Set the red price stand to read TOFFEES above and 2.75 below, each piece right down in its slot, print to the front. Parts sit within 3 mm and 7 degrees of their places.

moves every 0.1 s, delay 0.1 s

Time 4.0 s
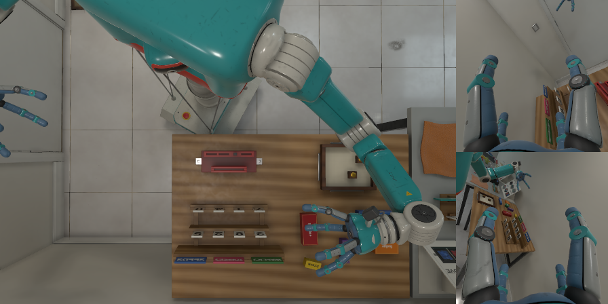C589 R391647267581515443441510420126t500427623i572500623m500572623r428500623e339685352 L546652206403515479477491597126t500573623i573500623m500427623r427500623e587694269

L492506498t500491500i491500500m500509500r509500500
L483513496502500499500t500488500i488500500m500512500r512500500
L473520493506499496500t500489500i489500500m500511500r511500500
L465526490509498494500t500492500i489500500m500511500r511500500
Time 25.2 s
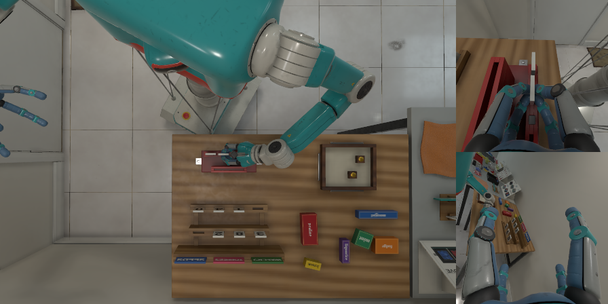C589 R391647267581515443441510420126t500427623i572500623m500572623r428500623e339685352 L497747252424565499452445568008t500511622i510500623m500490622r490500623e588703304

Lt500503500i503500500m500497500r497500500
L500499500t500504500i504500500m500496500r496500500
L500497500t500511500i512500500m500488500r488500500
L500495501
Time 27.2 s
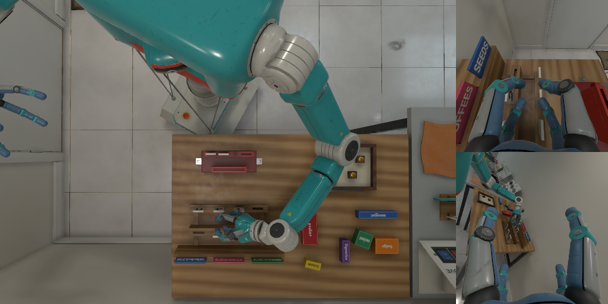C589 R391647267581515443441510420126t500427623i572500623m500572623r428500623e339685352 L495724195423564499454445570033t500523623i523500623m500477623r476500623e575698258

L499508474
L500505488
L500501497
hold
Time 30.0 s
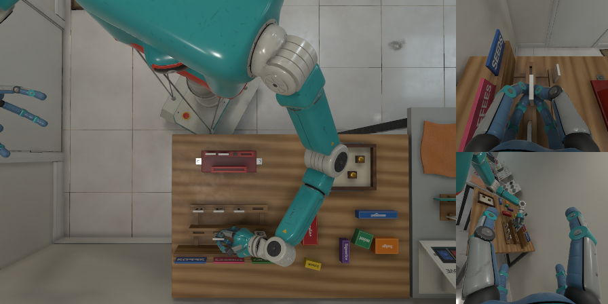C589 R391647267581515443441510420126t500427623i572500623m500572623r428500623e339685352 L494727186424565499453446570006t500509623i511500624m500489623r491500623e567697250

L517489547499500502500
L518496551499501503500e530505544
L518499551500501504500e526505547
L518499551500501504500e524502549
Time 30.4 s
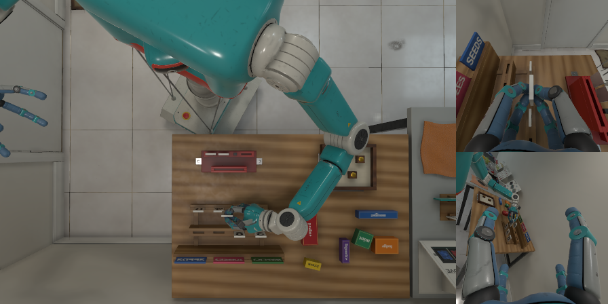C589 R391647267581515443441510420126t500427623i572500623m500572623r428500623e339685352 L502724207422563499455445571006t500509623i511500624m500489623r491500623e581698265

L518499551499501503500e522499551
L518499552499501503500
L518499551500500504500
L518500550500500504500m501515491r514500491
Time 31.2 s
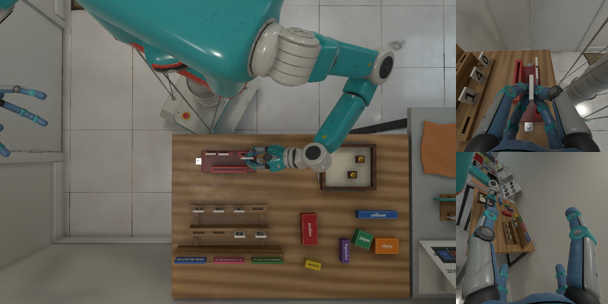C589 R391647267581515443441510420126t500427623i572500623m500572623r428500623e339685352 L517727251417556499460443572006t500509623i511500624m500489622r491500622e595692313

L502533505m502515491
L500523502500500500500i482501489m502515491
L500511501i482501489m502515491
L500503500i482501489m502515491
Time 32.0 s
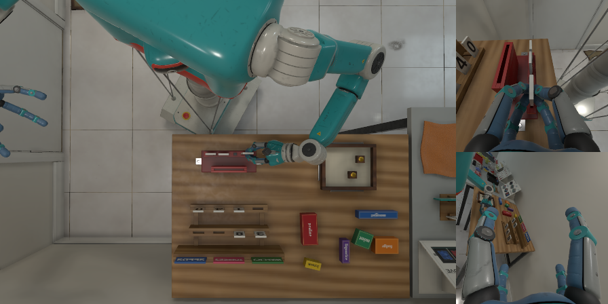C589 R391647267581515443441510420126t500427623i572500623m500572623r428500623e339685352 L518740253417556499460443572006t500509623i511500623m500489622r490500622e592696318

L502502497501500504500i482501489m502515491
L502504498501500503500t501488493i482501489m502515491
L502504500t501488493i482501489m502515491
L502504501t501488493i482501489m502515491r514501491
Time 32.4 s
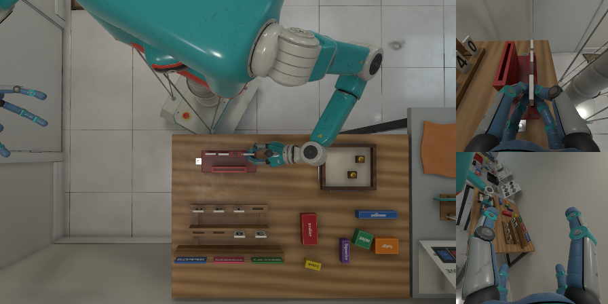C589 R391647267581515443441510420126t500427623i572500623m500572623r428500623e339685352 L518741252415553500462441571006t500509623i511500623m500489622r490500622e591697318

L502504500t501488493i482501489m502515491r514501491
L500504500500500498500t501488493i482501489m502515491r514501492
L498503501500500495500t501488493i482501489m502515491r514501492
L497503500500500494500t501488493i482501489m502515491r514501492
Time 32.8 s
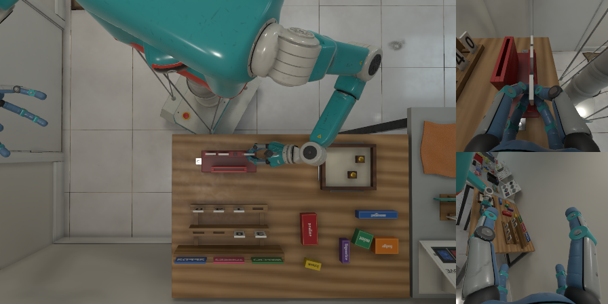C589 R391647267581515443441510420126t500427623i572500623m500572623r428500623e339685352 L519744252416555500461441571006t500509623i511500623m500489622r490500622e590697318

L497503500500500494500t501488493i482501489m502515491r514501492
L498503500499500495500t501488493i482501489m502515491r514501492
L499503500t501488493i482501489m502515491r514501492
L500503500t501488493i482501489m502515491r514501492
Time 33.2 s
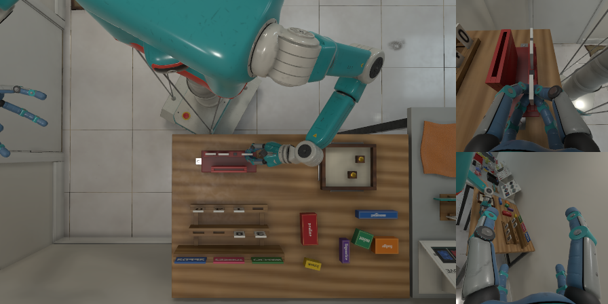C589 R391647267581515443441510420126t500427623i572500623m500572623r428500623e339685352 L518746252421561500457445571006t500509623i511500623m500490622r490500622e591697316

L500503500t501488493i482501489m502515491r514501492
L500503500t501488493i482501489m502514492r514501492
L500504500t501488493i482501489m502514492r514501492
L500499500t501488493i482501489m502514492r514501492
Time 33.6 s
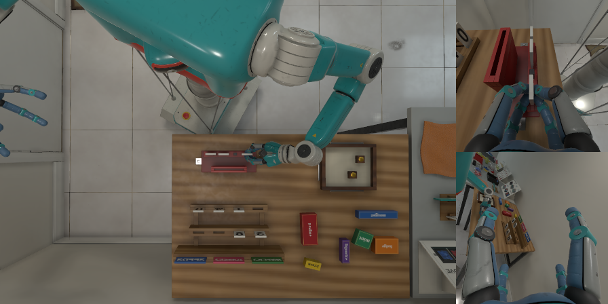C589 R391647267581515443441510420126t500427623i572500623m500572623r428500623e339685352 L517746252421561499457445572006t500509623i511500623m500490622r490500622e591697316

Lt501488493i482501489m502514492r514501492
Lt501488493i482501489m503514492r514501492
Lt501488493i482501489m503514492r514501492
Lt501488493i482501489m503514492r514501492
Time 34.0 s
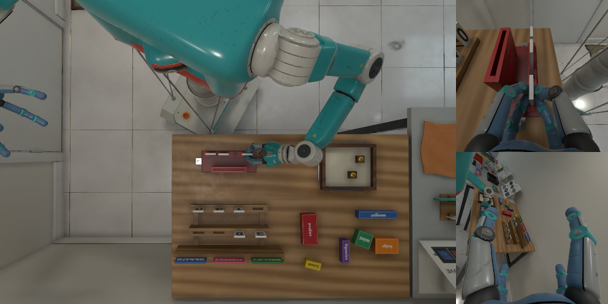C589 R391647267581515443441510420126t500427623i572500623m500572623r428500623e339685352 L518746252421561499457445571006t500509623i511500623m500490622r490500622e591697316

Lt501488493i482501489m503514492r514501492
Lt500493496i489501494m502509496r508501496
L500500500t500499499i498500499m500502499r502500499
Lt500501500i501500500m500499500r499500500
Lt500502500i502500500m500498500r498500500
L500499500t500503500i503500500m500497500r496500500
Lt500507500i506500500m500493500r494500500
L500497500t500514499i512500499m500486500r486500500
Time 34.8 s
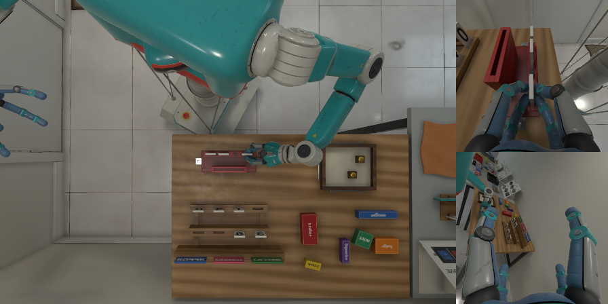C589 R391647267581515443441510420126t500427623i572500623m500572623r428500623e339685352 L518746252421561499457445571012t500513624i514500624m500487623r487500623e591697316

L500495501t500511499i510500499m500489500r489500500
L500489501t500506500i506500500m500494501r493500501
L500478500i502500500r498500500
L500467498501500500500t500499500m500501500
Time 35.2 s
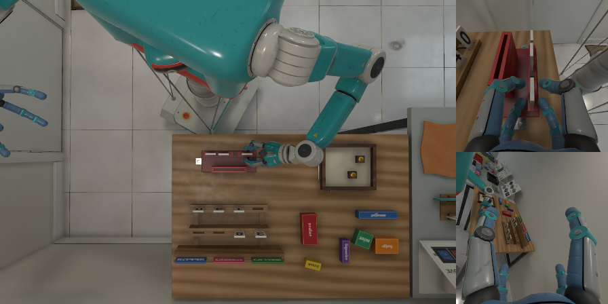C589 R391647267581515443441510420126t500427623i572500623m500572623r428500623e339685352 L517743252421561499457445571035t500524623i523500623m500476623r476500623e592696316

L500458494
L499458484
L497468469
L496481457500500500500
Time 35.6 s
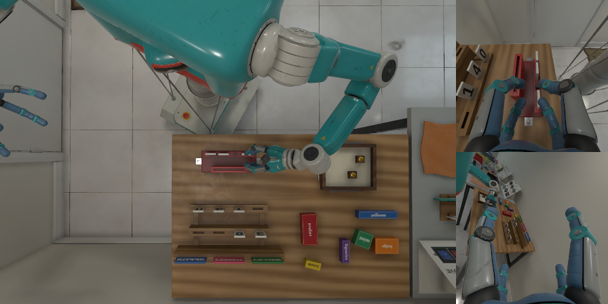C589 R391647267581515443441510420126t500427623i572500623m500572623r428500623e339685352 L517726247421562500456445571033t500523623i523500623m500477623r477500623e597691311

L495490450
L495494450500500499500
L496495450
L496495450500499499500
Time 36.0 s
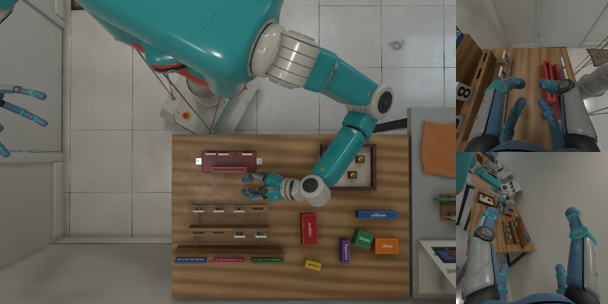C589 R391647267581515443441510420126t500427623i572500623m500572623r428500623e339685352 L515722225422562500456445571033t500523623i523500623m500477623r477500623e595693289

L495495448
L495495449
L496495450500499499500
L496495450e475497459
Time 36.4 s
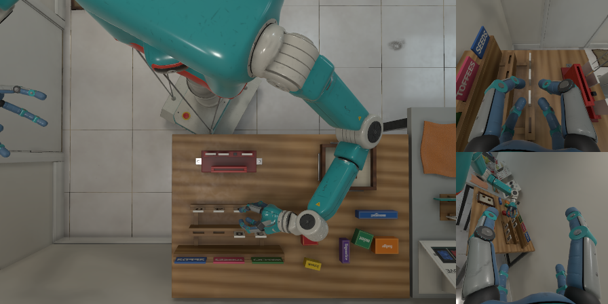C589 R391647267581515443441510420126t500427623i572500623m500572623r428500623e339685352 L513720202422563500455445570033t500523623i523500623m500477623r477500623e588693269

L496495449500500498500e471496459
L495495449
L495496450
L496498456
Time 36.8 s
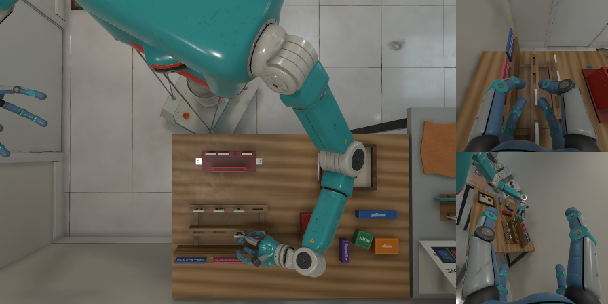C589 R391647267581515443441510420126t500427623i572500623m500572623r428500623e339685352 L511719179423564500454445570033t500523623i523500623m500477623r477500623e576690251

L498503467
L499506479
L500504491
hold
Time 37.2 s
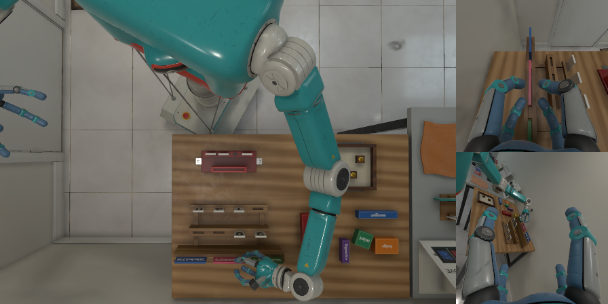C589 R391647267581515443441510420126t500427623i572500623m500572623r428500623e339685352 L510720166423564500454445570033t500523623i523500623m500477623r477500623e564686238

hold
L500510501500499500500t500498500i498500500m500502500r502500500
L499521500t500496500i495500500m500504500r504500500
L499522500t500496500m500504500
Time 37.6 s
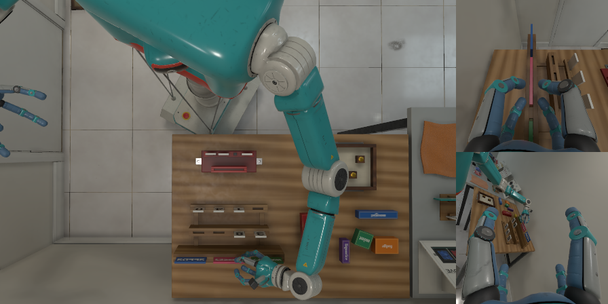C589 R391647267581515443441510420126t500427623i572500623m500572623r428500623e339685352 L510724166423564499454445570031t500522623i523500623m500478623r477500623e563686238

L500516500t500496500i495500500m500504500r504500500
L500509501t500496500i495500500m500505500r504500500
Lt500496500i495500500r504500500
Lt500496500i495500500m500505500r504500500
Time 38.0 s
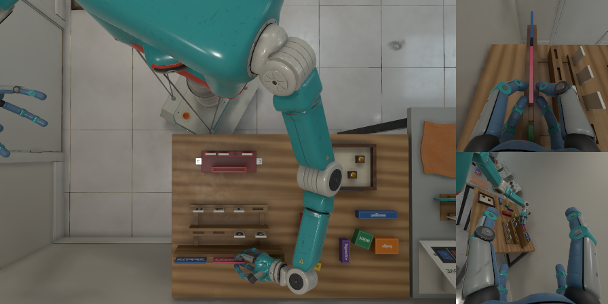C589 R391647267581515443441510420126t500427623i572500623m500572623r428500623e339685352 L510731166423564499454445570021t500517623i517500623m500482623r482500623e560688238

Lt500496500i495500500m500505500r504500500
Lt500496500i495500500m500505500r504500500
Lt500496500i495500500m500505500r505500500
Lt500501500m500505500r505500500
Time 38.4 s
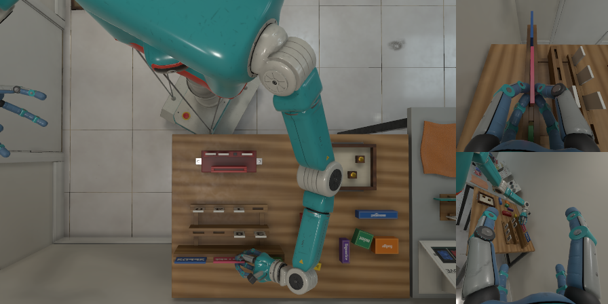C589 R391647267581515443441510420126t500427623i572500623m500572623r428500623e339685352 L510730166423564499453445570012t500513623i512500624m500487623r486500623e560688238

Lt500501500i500500499m500501500r505500500
Lt500496498i493500497m500506497r504500498
Lt500488495i485500492m500514492r512500493
Lt500484491i477500486m500522486r520500486
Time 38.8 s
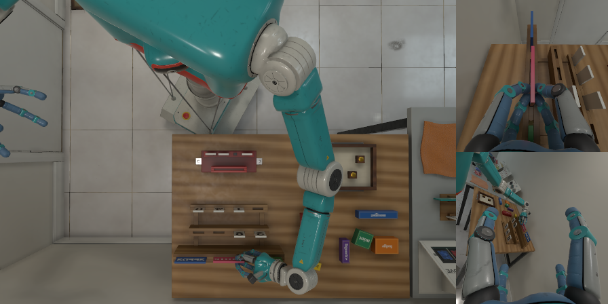C589 R391647267581515443441510420126t500427623i572500623m500572623r428500623e339685352 L510731166423564499453445570010t500513623i511500623m500489624r488500624e560688238

Lt500484491i477500485m500523485r522500485
L500497500r521500486
L500490500
L501483501m500521486r520500487
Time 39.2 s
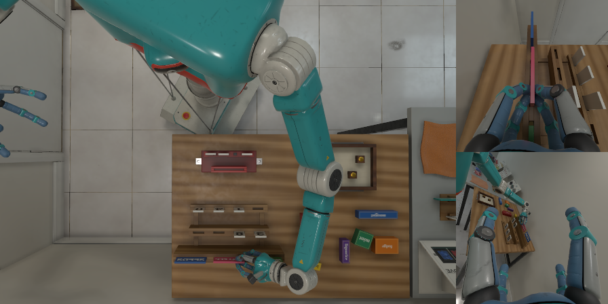C589 R391647267581515443441510420126t500427623i572500623m500572623r428500623e339685352 L509730166423564499453445569006t500510622i509500623m500491623r490500622e560688238

L501477505
L500474511
L500482528
L500492545e532515534
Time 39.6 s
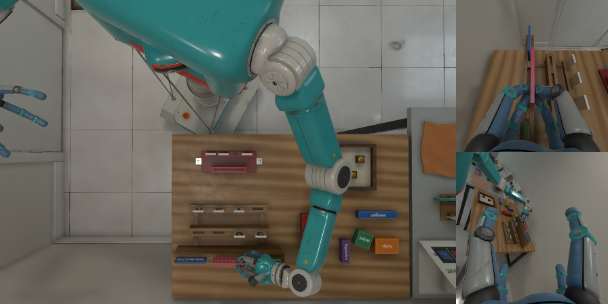C589 R391647267581515443441510420126t500427623i572500623m500572623r428500623e339685352 L509720169423564499453446570006t500510623i509500623m500491623r490500622e565686240

L501498553
L500500555501500501500
L499500555501500502500
L499500555501501502500
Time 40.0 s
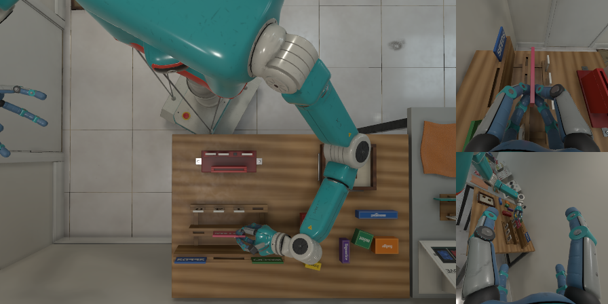C589 R391647267581515443441510420126t500427623i572500623m500572623r428500623e339685352 L509720192423564499453445569006t500510623i509500623m500491623r490500622e579692256

L500500555501501502500
L500501555
L499501554e516504542
L499500554501500501500
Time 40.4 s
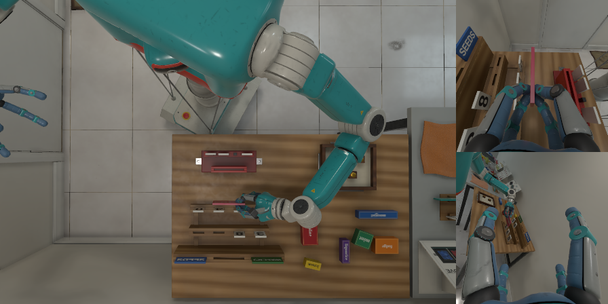C589 R391647267581515443441510420126t500427623i572500623m500572623r428500623e339685352 L509721216422563500454444569006t500510623i509500623m500491623r490500622e590693274

L499502551
L499505544500501501500
L500510529i478499485m499521486r519499488
L500514514
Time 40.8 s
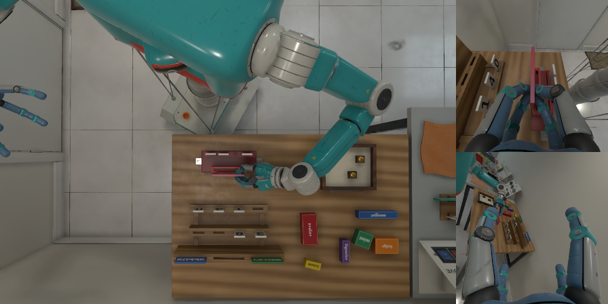C589 R391647267581515443441510420126t500427623i572500623m500572623r428500623e339686352 L508723237422562500455443569006t500510623i509500623m500491623r490500622e595693292

L500510505
hold
Li478499484m499521486r519499488
hold
L500500500i478499484m499521486r519499488
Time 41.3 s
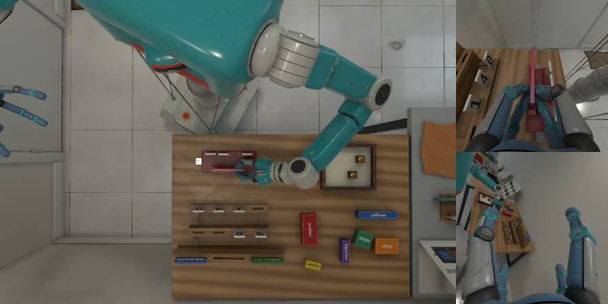C589 R391647267581515443441510420126t500427623i572500623m500572623r428500623e339686352 L508727239422562501455443569006t500510623i509500623m500491623r490500622e595694296

L501502499501499502500i478499485m499521486r519499488
L502503499501499503500i478499485m499521486r519499488
L503504500500499502500i478499485m499521486r519499488
L502504500i478499485m498521486r519499488
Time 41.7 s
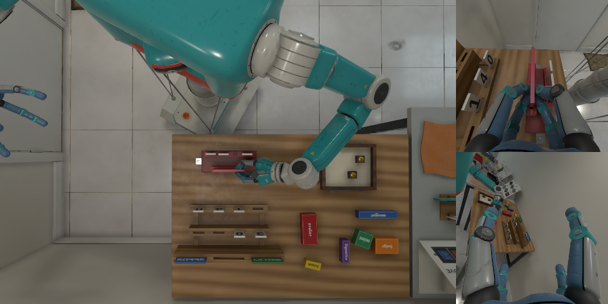C589 R391647267581515443441510420126t500427623i572500623m500572623r428500623e339686352 L509729239420560500456441568006t500510623i509500623m500491623r490500622e594695297

L502504500i478499484m498521486r519499488
L502503500i478499484m498521486r519498488
L501503501500500499500i478498484m498521486r519498488
L499504501500500498500i478498484m498520486r519498488
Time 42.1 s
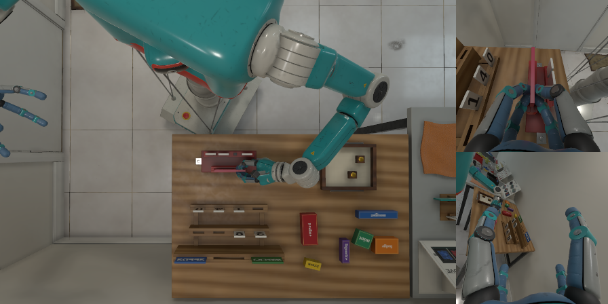C589 R391647267581515443441510420126t500427623i572500623m500572623r428500623e339686352 L510731239420560500456441568006t500510623i509500623m500491623r490500622e594696298

L499505500500500497500i478498484m498520486r519498488
L499504500t499485490i478498484m498520486r519498488
L499503501500500499500i478498484m498520486r519498488
L500503501i478498485m498520487r519498489
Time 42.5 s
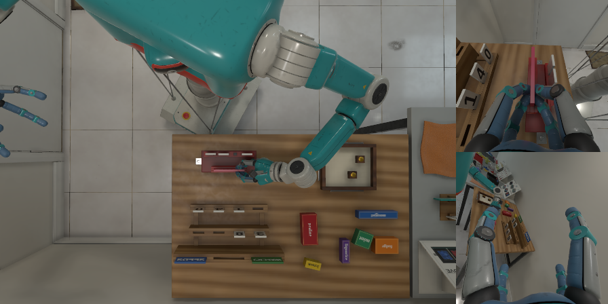C589 R391647267581515443441510420126t500427623i572500623m500572623r428500623e339686352 L509733239422562500454442568006t500510622i509500623m500491622r490500622e594696297

L501503500i478498485m498520487r519498489
L500502500t499485491i478498485m498520487r519498489
L500503500t499485491i478498485m498520487r518498489
Lt499485491i478498485m498520487r518498489
L500499500t499485491i478498484m498520487r518498489
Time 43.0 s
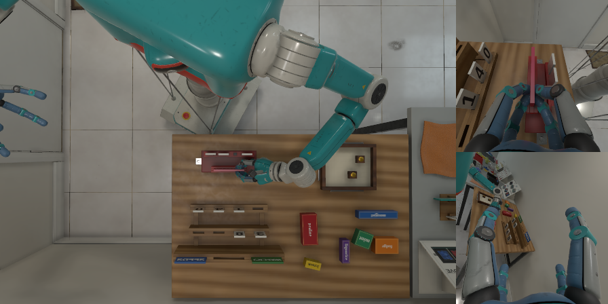C589 R391647267581515443441510420126t500427623i572500623m500572623r428500623e339686352 L509734239422562500454443568006t500510622i509500623m500491622r490500622e593697298

Lt499485491i478498484m498520487r518498489
Lt499485491i478498485m498520487r519498489
Lt499485491i478498485m497520487r518498489
Lt499485491i478498485m497520487r519498489
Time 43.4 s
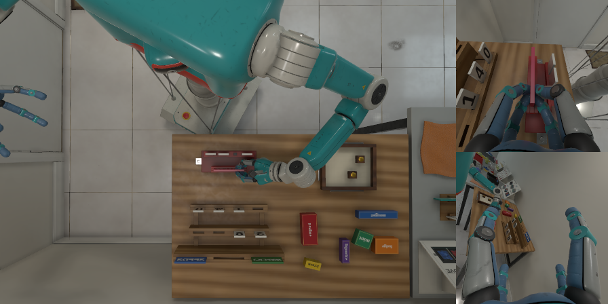C589 R391647267581515443441510420126t500427623i572500623m500572623r428500623e339686352 L509734239422563500454443568006t500510622i509500623m500491622r490500622e593696297

Lt499485491i478498485m497520487r519498489
Lt499489494i484498490m498515491r513498492
L501500501t500497499i495499498m499505498r504499498
Lt500501500i501500500m500499500r499500500
Lt500502500i502500500m500498500r498500500
L500499500t500503499i503500499m500497499r497500499
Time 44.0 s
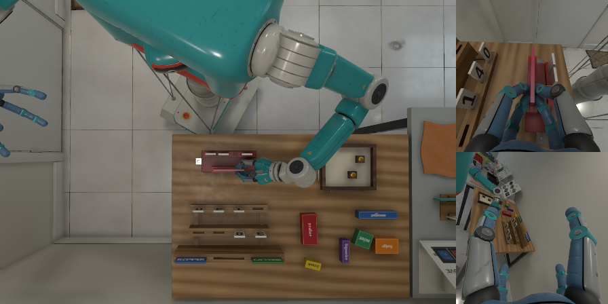C589 R391647267581515443441510420126t500427623i572500623m500572623r428500623e339686352 L509734239422563500454443568010t500512623i511500623m500489623r488500623e593696298

Lt500504500i505500500m500495500r496500500
L500497500t500514500i516500500m500485500r486500500
L500495501t500522500i523500500m500476500r477500500
L500491501t500524500i525500500m500474500r475500500
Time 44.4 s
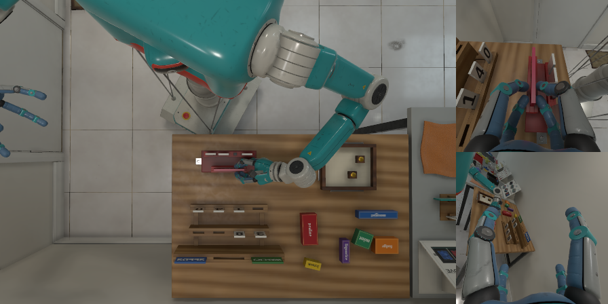C589 R391647267581515443441510420126t500427623i572500623m500572623r428500623e339686352 L509734239422563500454443568027t500521623i519500623m500481623r481500623e593696297

L500480500t500516500m500482500
L502468500t500507500r490500500
L511459502t500502500
L521458504499501499500
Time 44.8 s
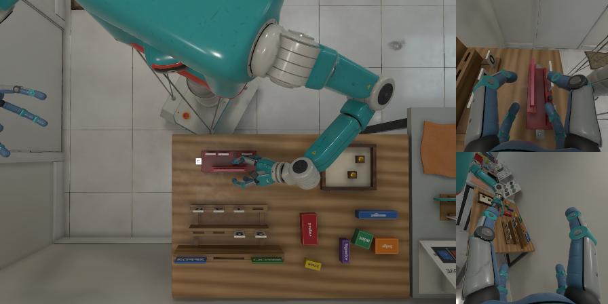C589 R391647267581515443441510420126t500427623i572500623m500572623r428500623e339686352 L510723239422563500454443568067t500541623i540500623m500460623r460500623e596693296

L533466505498501499500
L540476506498501499500
L536483505499501499500
L525488503499501499500
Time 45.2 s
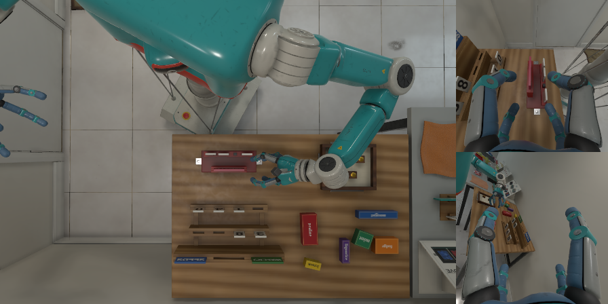C589 R391647267581515443441510420126t500427623i572500623m500572623r428500623e339686352 L525710241423564499454445570068t500541623i541500623m500459623r459500623e602683302

L512494501
L504498501
L501499500
L500499500
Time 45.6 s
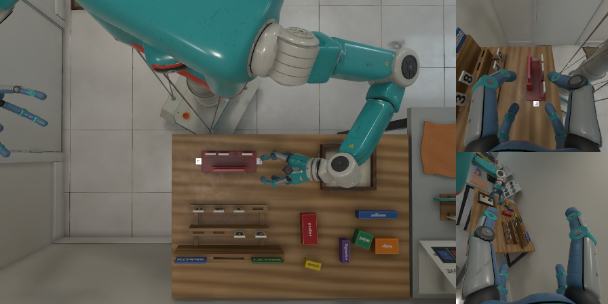C589 R391647267581515443441510420126t500427623i572500623m500572623r428500623e339686352 L530708242424565499454446570068t500541623i541500623m500459623r459500623e603680306

hold
hold
hold
hold
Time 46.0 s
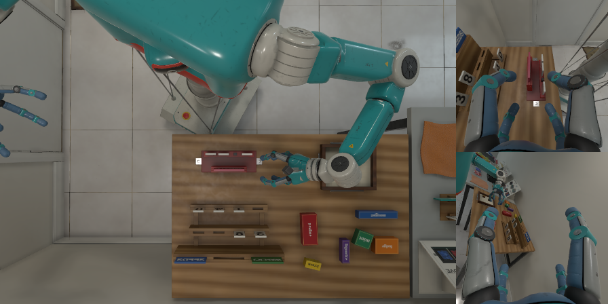C589 R391647267581515443441510420126t500427623i572500623m500572623r428500623e339686352 L530708242424565499454446570068t500541623i541500623m500459623r459500623e603680306

hold
hold
hold
hold
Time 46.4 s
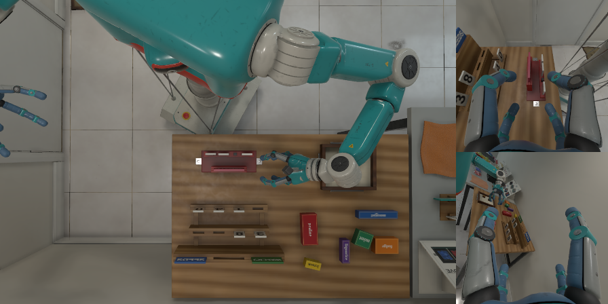C589 R391647267581515443441510420126t500427623i572500623m500572623r428500623e339686352 L530708242424565499454446570068t500541623i541500623m500459623r459500623e603680306

done
